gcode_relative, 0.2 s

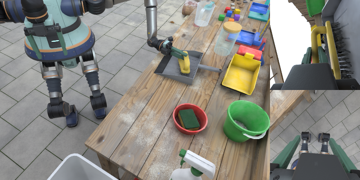R 410 30 299, 0 0 -100, 0 -100 0, 80. L 303 657 81, 84 54 4, 1 7 -100, 17. Camera 1026 183 731, -64 17 -75, 25 97 1

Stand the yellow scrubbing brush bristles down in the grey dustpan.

T2 G91 G1 X-0.2 Y0.3 Z-0.5 A0.0 B0.0 C0.0 S0.2
